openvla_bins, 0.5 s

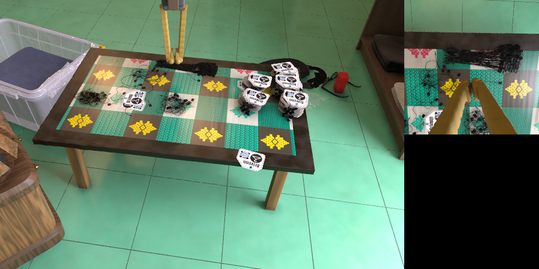R -93 -263 1177, -4 70 71, 100 -1 6, 1. Camera 737, 4 -70 -71

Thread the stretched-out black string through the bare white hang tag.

129 109 109 128 128 128 9
